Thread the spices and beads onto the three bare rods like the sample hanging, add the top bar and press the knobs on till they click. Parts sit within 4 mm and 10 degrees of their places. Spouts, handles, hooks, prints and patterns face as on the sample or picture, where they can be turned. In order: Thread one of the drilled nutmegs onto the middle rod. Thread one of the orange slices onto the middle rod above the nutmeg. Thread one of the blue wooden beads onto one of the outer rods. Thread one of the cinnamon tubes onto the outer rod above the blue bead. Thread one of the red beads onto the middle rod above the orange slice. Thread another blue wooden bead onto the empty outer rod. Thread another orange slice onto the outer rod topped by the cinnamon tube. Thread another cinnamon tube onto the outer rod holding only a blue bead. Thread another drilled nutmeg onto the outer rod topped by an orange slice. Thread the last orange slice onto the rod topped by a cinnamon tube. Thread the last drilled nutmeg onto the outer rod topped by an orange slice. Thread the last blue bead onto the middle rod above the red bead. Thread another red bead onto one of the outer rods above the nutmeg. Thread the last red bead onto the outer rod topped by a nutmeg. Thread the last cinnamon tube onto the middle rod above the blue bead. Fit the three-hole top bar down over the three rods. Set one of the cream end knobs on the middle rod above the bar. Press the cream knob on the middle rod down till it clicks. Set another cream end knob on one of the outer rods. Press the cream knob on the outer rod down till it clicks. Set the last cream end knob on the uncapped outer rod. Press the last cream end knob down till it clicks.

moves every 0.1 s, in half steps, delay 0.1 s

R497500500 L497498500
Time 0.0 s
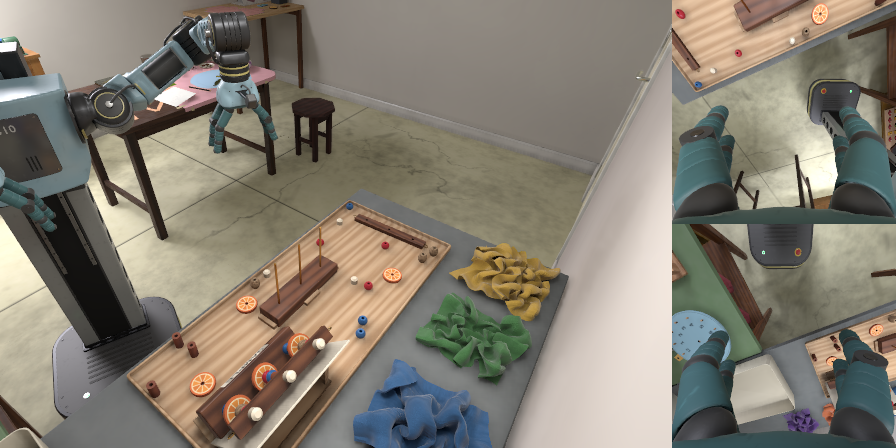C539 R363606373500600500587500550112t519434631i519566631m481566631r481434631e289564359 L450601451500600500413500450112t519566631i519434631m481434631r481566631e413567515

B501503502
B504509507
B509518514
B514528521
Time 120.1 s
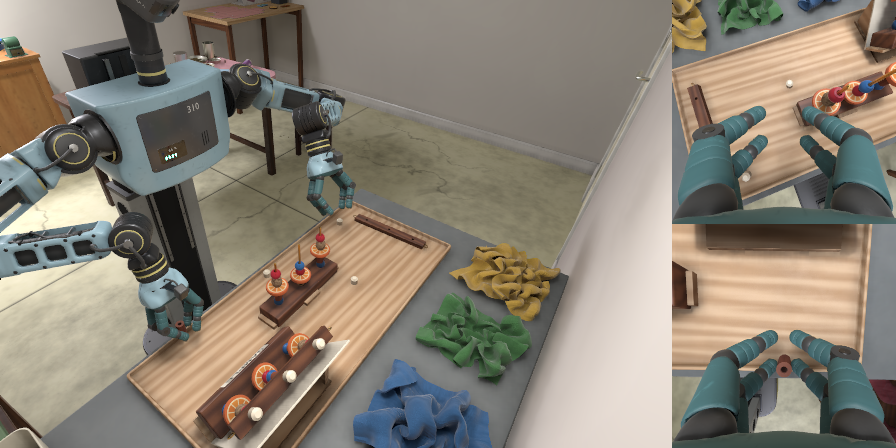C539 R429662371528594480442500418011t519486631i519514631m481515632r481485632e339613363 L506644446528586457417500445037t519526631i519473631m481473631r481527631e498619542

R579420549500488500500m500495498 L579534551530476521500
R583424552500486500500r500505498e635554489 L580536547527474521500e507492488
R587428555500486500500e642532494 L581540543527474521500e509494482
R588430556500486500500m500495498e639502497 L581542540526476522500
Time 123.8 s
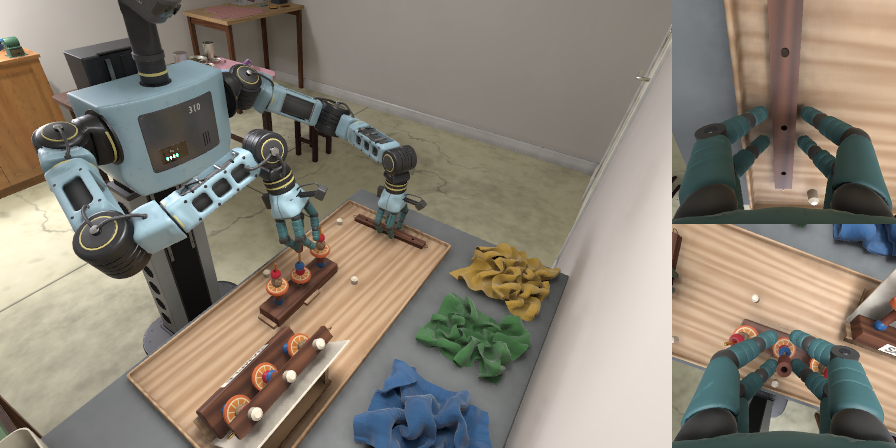C539 R486642406532594490470500405011t519486631i519514631m481514632r481486632e407613371 L543678465500600500443500418034t519525631i519475631m481475631r481524631e500623529

R497538500m500490496
R497528500
R497518500m500489496r500511496
hold
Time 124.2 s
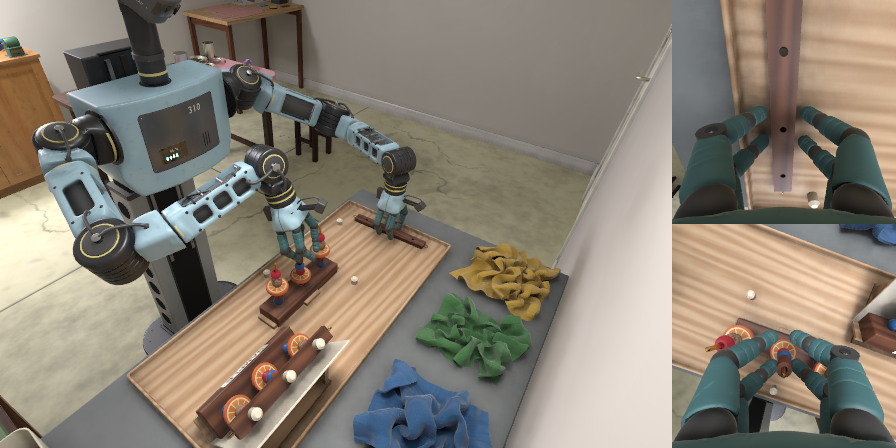C539 R486648406532594490470500405011t519486631i519514631m481514632r481486631e406616371 L542678465500600500443500418034t519525631i519475631m481475631r481524631e500624529

hold
hold
Rt500494500i500506500m500495496r500505496 Lt500495500i500506500m500506500r500496501
Rt500483500i500517500m500509497r500491498 L499498502
R497496500i500517500m500512497r500488498 Lt500495500m500506500r500496500
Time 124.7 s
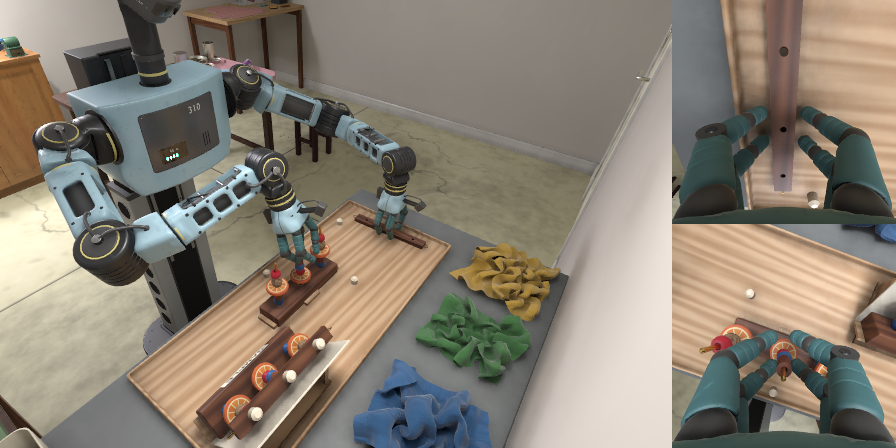C539 R486648406532594490470500405016t519484631i519516631m481515631r481485631e406616371 L542678465500600500443500418030t519523631i519477631m481477632r481523631e500624529

R494492501m500514499r500486499 Lt500499499i500502499m500503499
R488486503m500512501r500488501 Lt500495498i500508497m500508497r500492497
R476478504m500507502 Lt500490497i500515495m500515495r500485495
R454464504m500504502e481484482 Lt500487495i500520492m500520492r500480492
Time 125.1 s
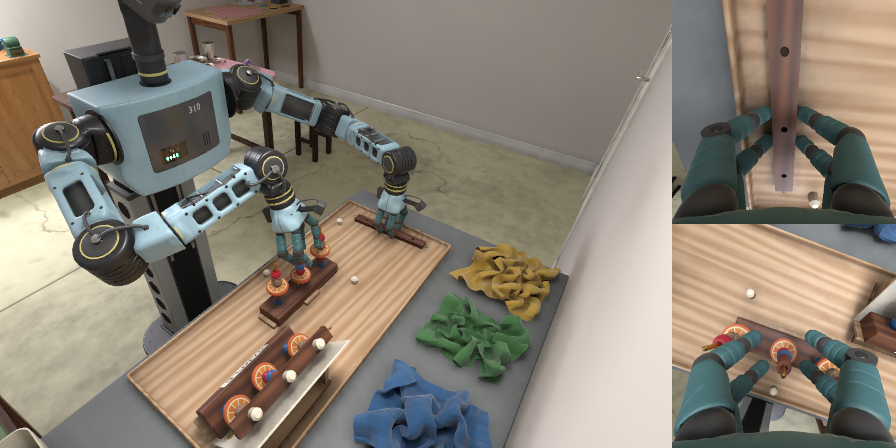C539 R484646407533594490470500405045t519469631i519531631m481529630r481471630e405615370 L543678465500600500443500418022t519519630i519481631m481481631r481519631e500623529

R429452500r500498501 Lt500488496i500519493r500481493
R404450484 L495488496500502500500
R391456464 L491476493500504500500
R391476438 L479460481500514500500
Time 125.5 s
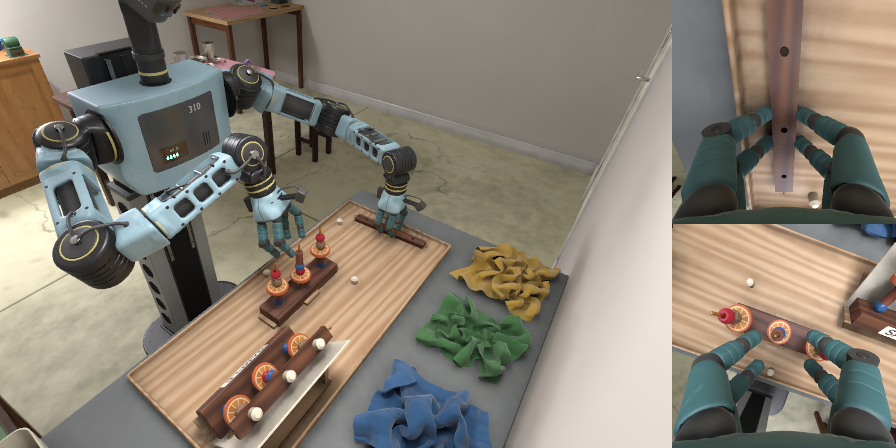C539 R472638405533594490470501405046t519469631i519531631m481531631r481469631e395613364 L543677465500600500442500418021t519518630i519482631m481482631r481519630e500623528

R397496420 L466448469500524500500
R407514408 L456438456500532500500
R418528401e366486480 L449432448500538500500
R431534403 L445432444500542500500
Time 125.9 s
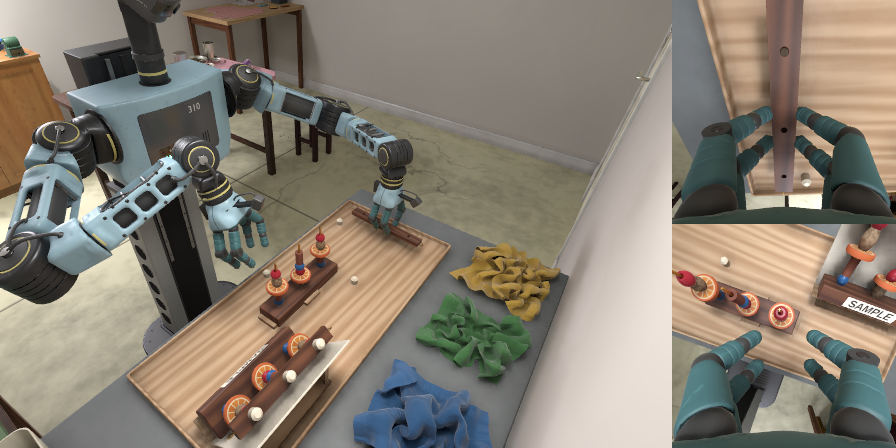C539 R454638391533594490470501404046t519469631i519531631m481531631r481469631e371612357 L537668458500600500431500428021t519518630i519482631m481482631r481519630e501621525

R443536410 L442434445500544500500
R458530430 L442438445500544500500
R472524448 L443440446500542500500e509470456
R485514471 L442442447500542500500e512456456
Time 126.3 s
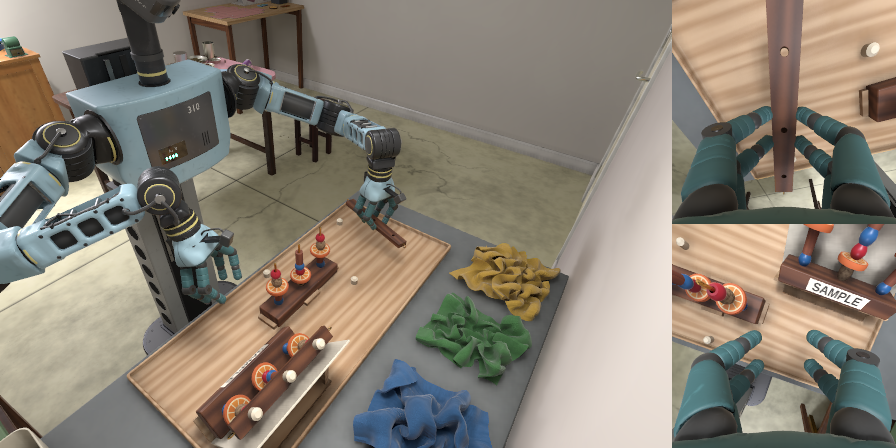C539 R445644375533594491470501405046t519469631i519531631m481531631r481469631e355609357 L526656448500600500413500450021t519518630i519482631m481482631r481519630e503618518

R491508485 L442442447500544500500e512446459
L441446449499544502500e510442455
L442446447499544502500e506442454
L441448449500542503500e501442453
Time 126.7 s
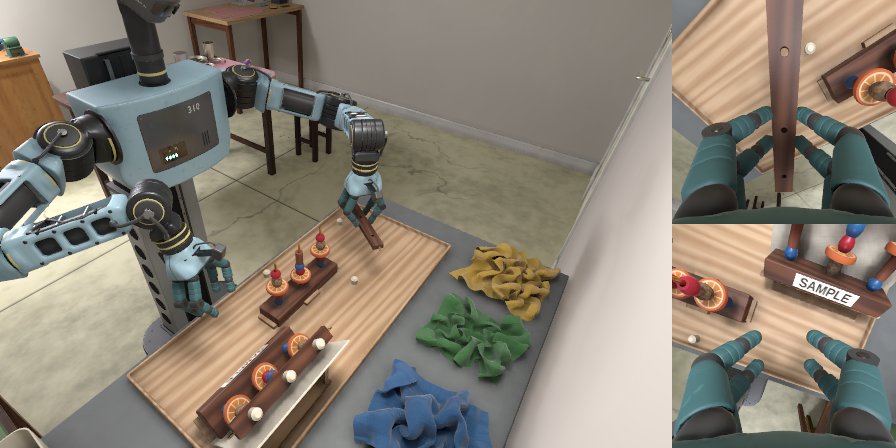C539 R443646372533594490470501405046t519469631i519531631m481531631r481469631e353609358 L516646437501600500403501476021t519518630i519482631m481482631r481519630e505607510

L441450449500542500500e496448449
L441454449500542500500e492454448
L441456449499544502500e489460446
L440458451499544502500e485466445
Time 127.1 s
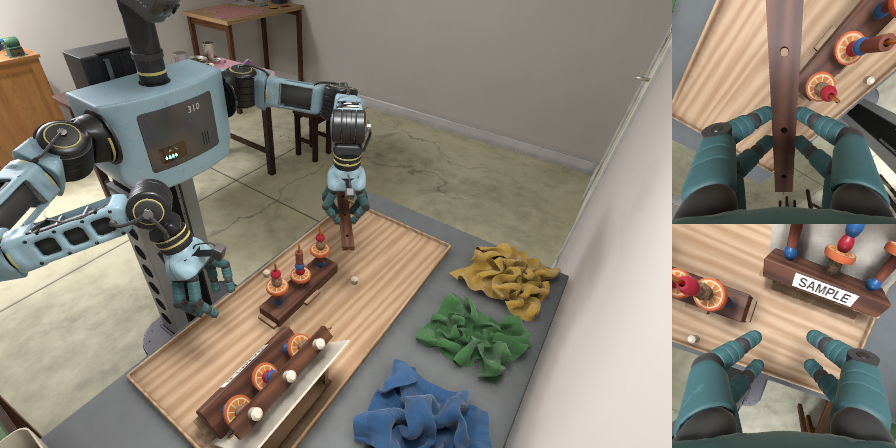C539 R443646372533594490470500405046t519469631i519531631m481531631r481469631e353609358 L505637427501600500400501503021t519518630i519482631m481482631r481519630e504598501

L441462452499544502500e482460448
L441466452500544500500e480464451
L443472453500544500500
L441482452500544500500
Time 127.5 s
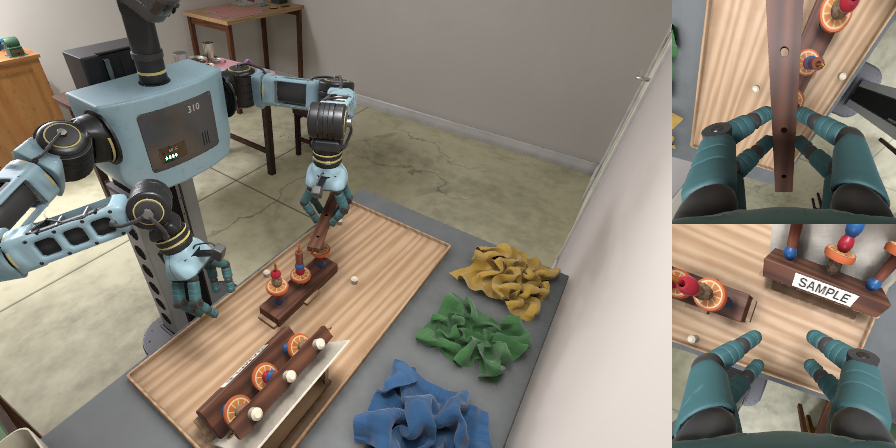C539 R443646372533594490470500405046t519469631i519531631m481531631r481469631e353608358 L494630418500600501405500531021t519518630i519482631m481482631r481519630e500592491

L442494455499542502500
L449512461497536500500
L459526468497530500500
R500498503 L474536482500520500500
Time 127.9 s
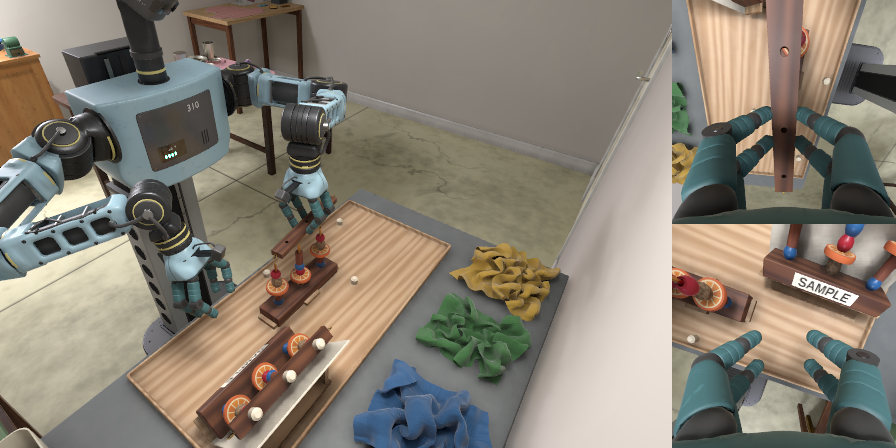C539 R443646372533594490470500405046t519469631i519531631m481531631r481469631e353608358 L485630409500600500416500554021t519518630i519482631m481482631r481519630e496592482

L486536492500512500500
L494528498
L497518500
L498508503
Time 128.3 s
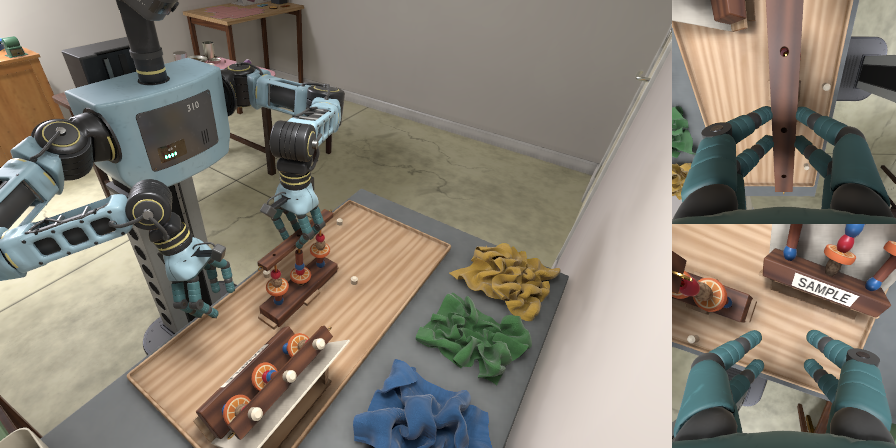C539 R443646372533594490470500405046t519469631i519531631m481531631r481469631e353608358 L482637407500600501420500561021t519518630i519482631m481482631r481519630e495595481

L499502504
hold
hold
hold
hold
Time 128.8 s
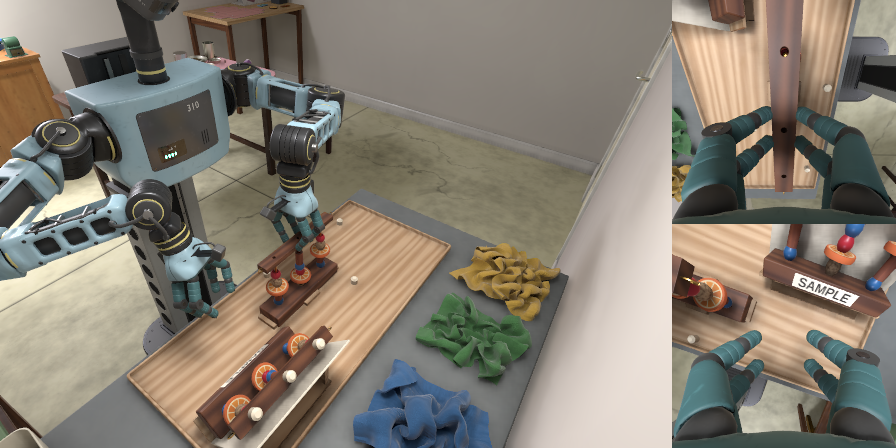C539 R443646372533594490470501405046t519469631i519531631m481531631r481469631e353608358 L482637407500600500420500560021t519518630i519482631m481482631r481519630e495595481

hold
R501498506 L501500506
hold
R502498504
L500498503
L500498503
hold
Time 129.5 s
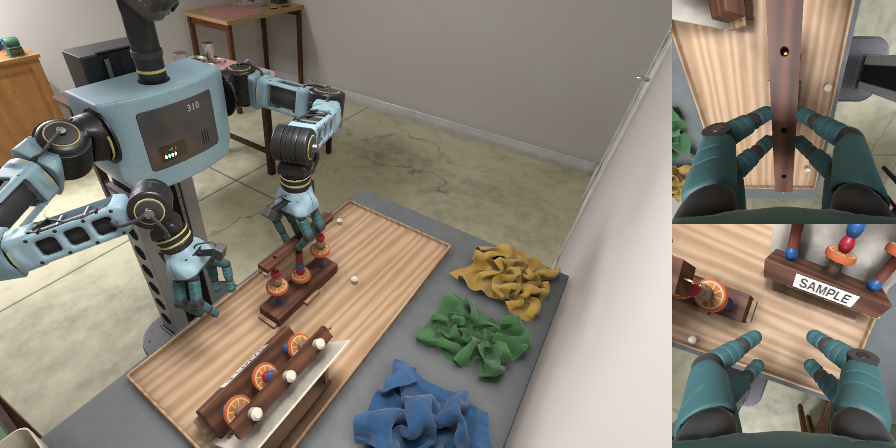C539 R444646372533594490470501405046t519469631i519531631m481531631r481469631e353608358 L482637407500600500420500560021t519518630i519482631m481482631r481519630e495595481

hold
L499502504
L499506504500502500500
L499510504
L499514504
L499516504
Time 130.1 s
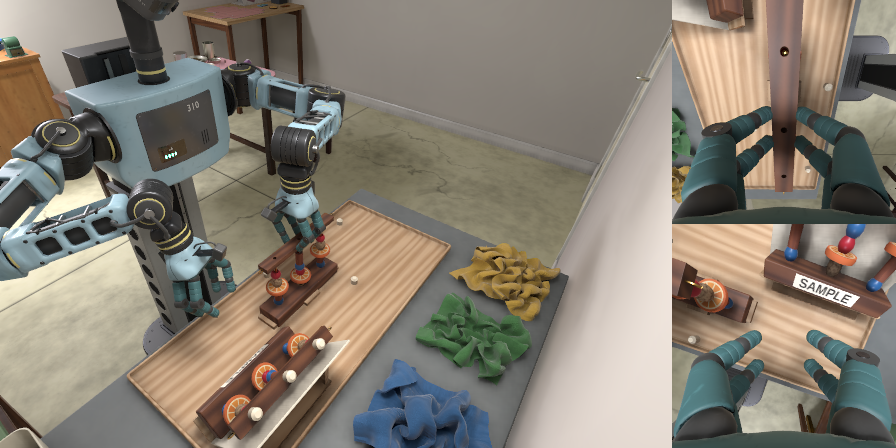C539 R444646372533594490470501405046t519469631i519531631m481531631r481469631e353608358 L482639407500600501421500561021t519518630i519482631m481482631r481519630e495596482

L500518503
L500518503
L500518503
L500516503
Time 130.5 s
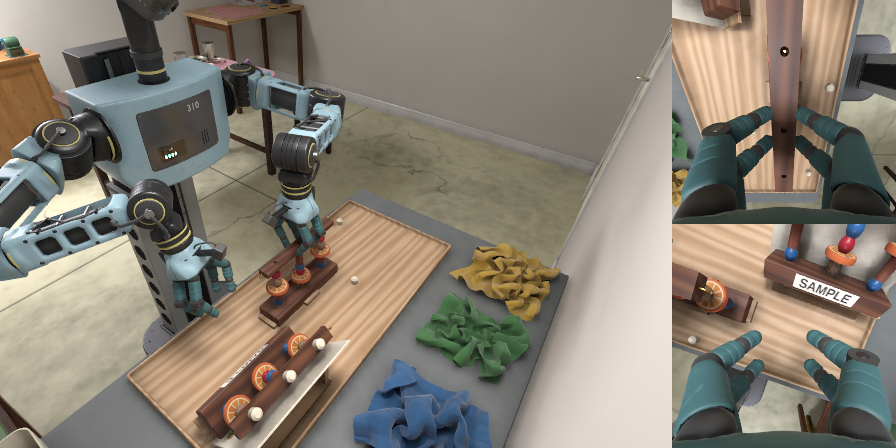C539 R444646372533594490470501405046t519469631i519531631m481531631r481469631e353608358 L482642407500600501421500561021t519518630i519482631m481482631r481519630e495598482

L500512503
L498506503
hold
hold
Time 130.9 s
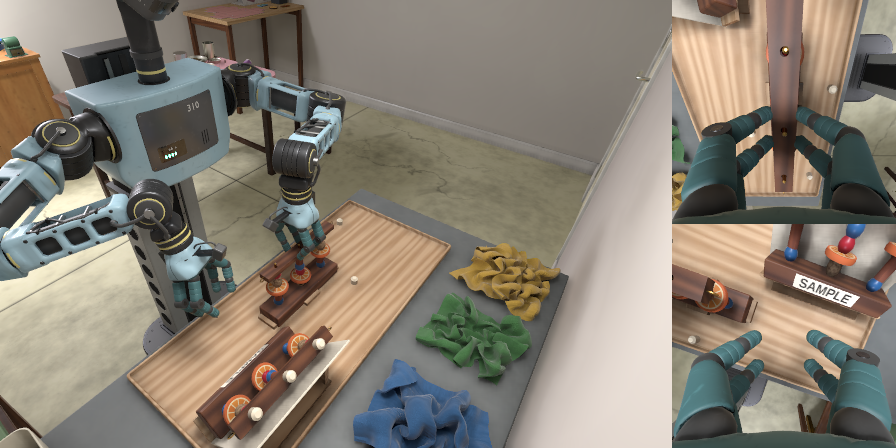C539 R444646372533594490470501405046t519469631i519531631m481531631r481469631e353608358 L482645407500600501421500561021t519518630i519482631m481482631r481519630e495599482

L500498503
hold
Rt500505500i500495500m500495500r500505500 Lt500492498i500514495m500514495r500486495
Lt500497500i500505499m500505499r500495499
Rt500505500i500495500m500495500r500505500 Lt500501500i500499500m500499500r500501500
Rt500505500i500495500m500495500r500505500 Lt500503500i500497500m500497500r500503500
